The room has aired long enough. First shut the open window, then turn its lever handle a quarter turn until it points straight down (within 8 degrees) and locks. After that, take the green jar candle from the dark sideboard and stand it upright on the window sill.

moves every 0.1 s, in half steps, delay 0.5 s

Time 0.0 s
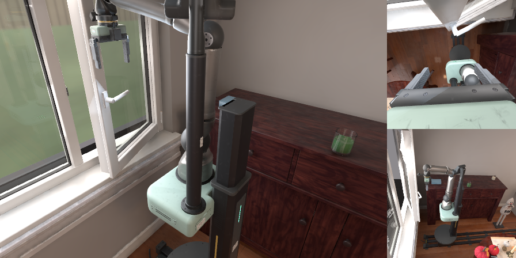C528 R431554472500600500561500579110e514527455

hold
B496500500
B485500500
B471500500
B458500500
B449500500
B443500500
B443500500
B446500500
B453500500
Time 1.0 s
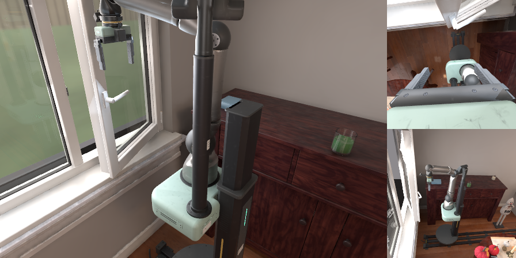C528 R436554469500600500561500579110e519527451

B463500500
B476500500
B490500500
hold
hold
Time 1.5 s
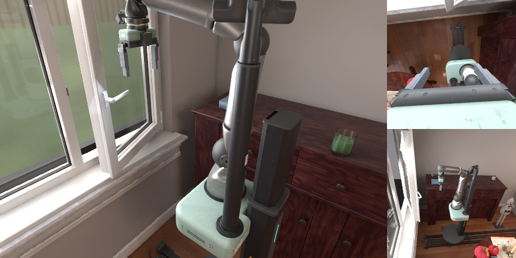C528 R462554448500600500561500579110e543527433

hold
hold
hold
hold
R498502502
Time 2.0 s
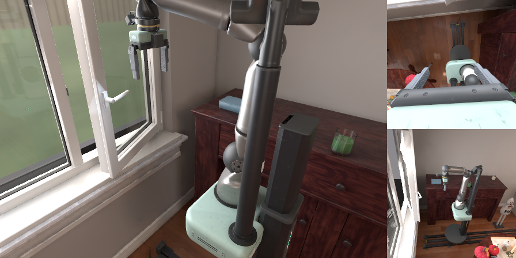C528 R469554443500600500561500579110e552527426

R494506511503500504500
R486510523507498505500
R480516534510498508500
R470522550512498512500
R468524562517496513500
R464528573523492514500
R462528584527490515500
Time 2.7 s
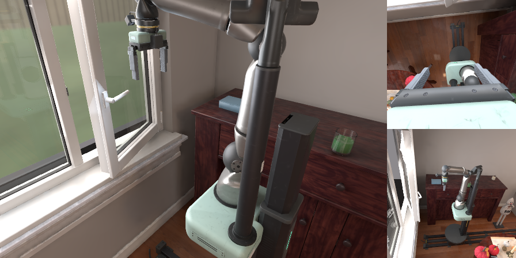C528 R468555445499600502561500579110e552527426

R462528596529488515500
R462528606533484514500
R465526610539480513500e500500510
R469522613543478513500
R471520611545472510500
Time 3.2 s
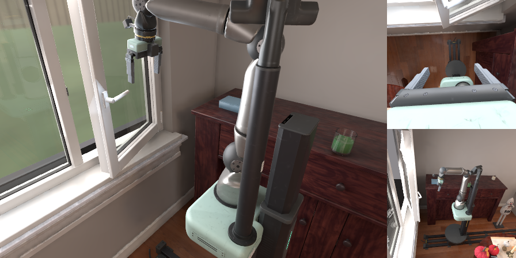C528 R459561461487598517557493582110e551527426

R474518606548470506500
R479514597549466501500
R481514585549462499500
R482514572548460498500
R482516556546458496500
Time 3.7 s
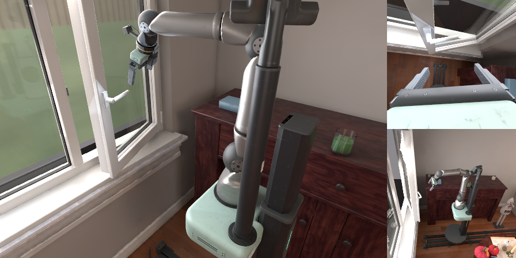C528 R450569491470584545544470585110e550527428

R483518540546456496500e502500510
R486522525544456494500
R487526508539456493500
R491528497535458494500
R494528487532458494500e501500508
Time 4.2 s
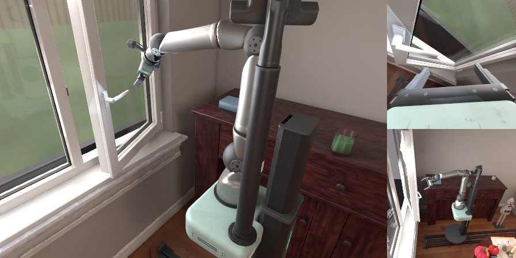C528 R444573515450559563515434573110e549527429

R496528478528460495500e504500509
R499528472524464496500
R503528469520468497500
R502524467516470499500
R503520471512476500500
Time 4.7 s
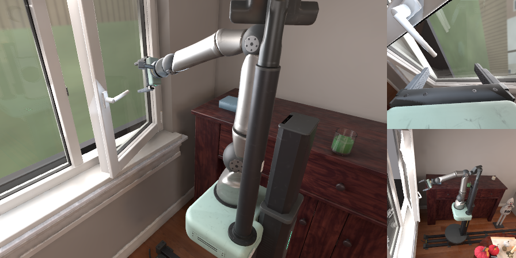C528 R441580519427540556485411543110e548527430

R504516475508480499500
R505512481506484499500
R504508487504490501500
R501504494
hold
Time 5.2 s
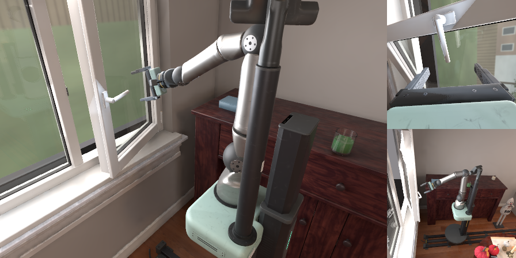C528 R441587511413532537472405517110e548527431

hold
hold
hold
R485508505503500506460
R467518510504500513460
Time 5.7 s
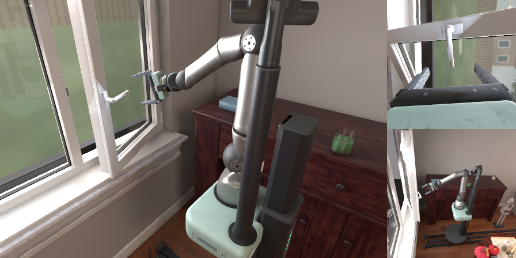C528 R441590507409531529471405510110e548527432

R448524515506500521460
R439520521509500527485
R439514523509500527500
R446508518508500523500
R460502513507500517500
R471500507504500511500
R487498504
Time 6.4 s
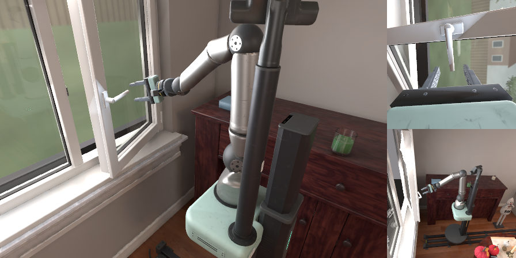C528 R436592508408524530478403508057e537527436

R498500500500500502500
hold
R500500500
hold
hold
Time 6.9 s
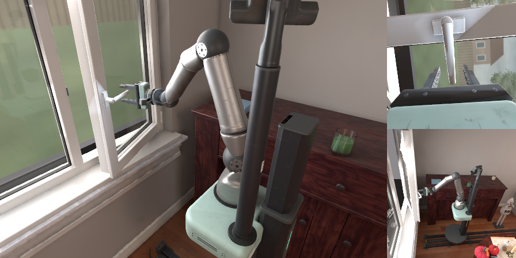C528 R421595513405501531499400500054e516532442

R498500500
hold
hold
R500498500
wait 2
R500500500500500500460
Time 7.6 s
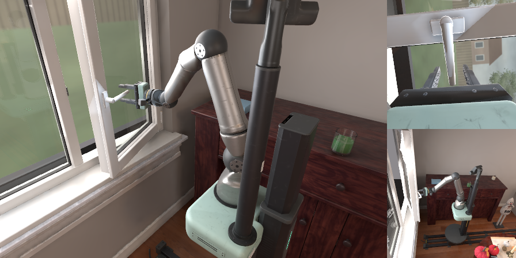C528 R421595513405500531500400500054e515532443

R500500500500500500460
R500500500500500500460
R500500500500500500475
hold
hold
hold
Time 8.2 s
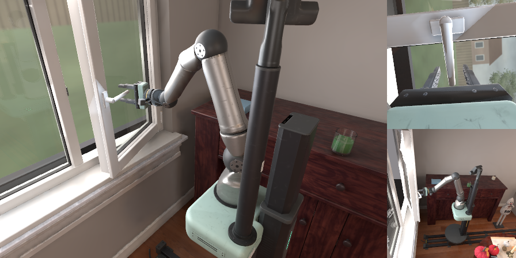C528 R421595513405500531500400500054e515532443

hold
R491498504500504500500
R471498509500508500500
R450498517500514502500e462512493
R435498524500518500500
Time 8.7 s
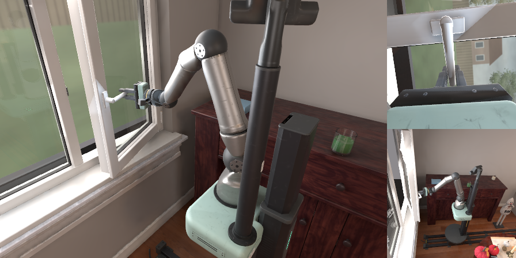C528 R421595513405500531500400500017e515532443

R432498526500518500500
R432498530500518500500
R437498532500518500500
R441498533500516500500
R450498529500514500500
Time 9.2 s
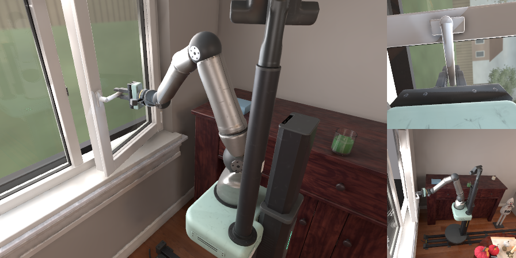C528 R413595516408500539500400500017e511533442

R464498525500512502500
R475498519500508502500
R480498516500506500500
R482500515500506500500
R482500515
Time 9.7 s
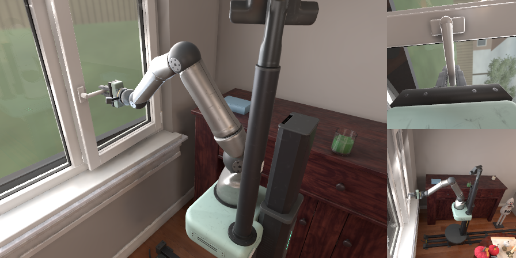C528 R394595525416501555499400500017e495540441

R488500510
hold
R495500505500500500500
hold
hold
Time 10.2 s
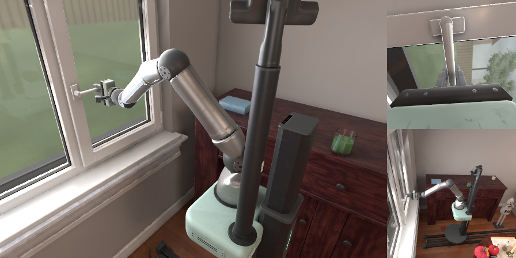C528 R386595530421500561500400500017e487546440

R497512505493500507500
R496528503484500513500
R494550499471500519500
R491572494459500523500
R488580488456500524500
R483572483458498526500
R480566477458498526500
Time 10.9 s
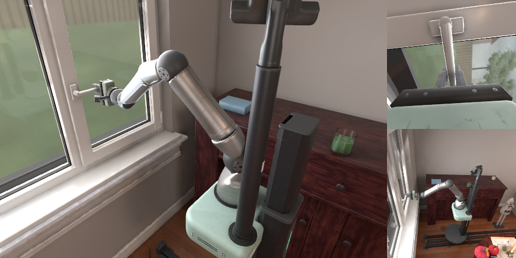C528 R386595530421498561503400502017e486547440

R477562474458496524500
R474558468458496524500
R469556465458496526500
R466550459458494526500
R464546456458494526500
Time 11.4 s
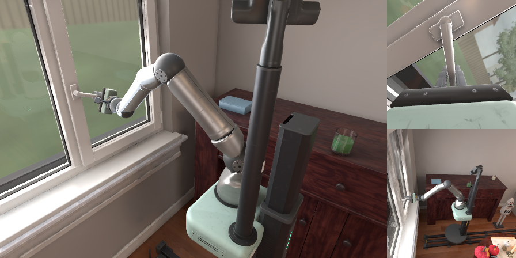C528 R384604528422497562529410532017e483550445

R461542452458494526500
R456536447458494528500
R453530443458494528500
R451524440460492527500
R451516440464492525500
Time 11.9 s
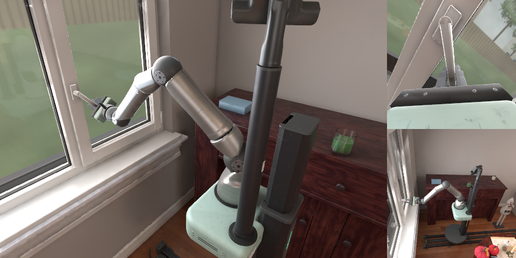C528 R381612523423498563551438560017e481553448

R453510441468492524500
R456506447475492519500
R461502454484492511500
R467502461493492505500
R472500468
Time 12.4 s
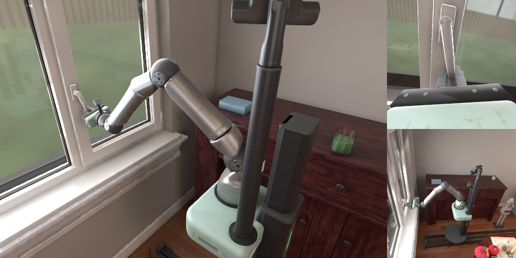C528 R375617516423499564563479575017e479555450

R483500483
R493500495
R495500497
hold
hold
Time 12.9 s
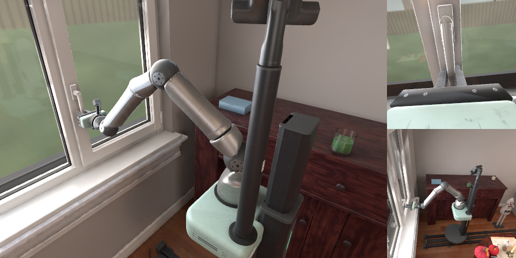C528 R372618512423500564564500577017e478556451

R493500495500498500540
R495500497500498500540
R495502497500498500540
R500504500500498500540
R500502500500500500540
R500500500500500500523
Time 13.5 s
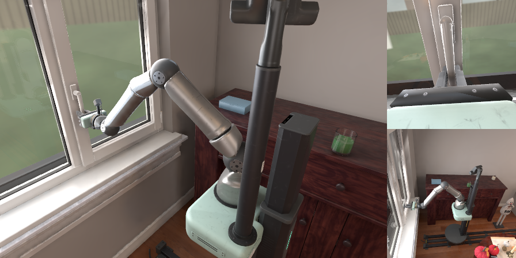C528 R372618512422500562562500578017e479556452

hold
hold
R511500492
R532500476
R560496471500500498500
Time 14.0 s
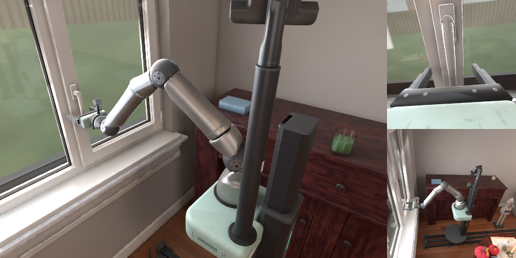C528 R371618512421500561561500579098e479556452

R590490478497498496500
R608490499492494489500
R612492523484492478500
R609496540478494469500
R599498545476496466500
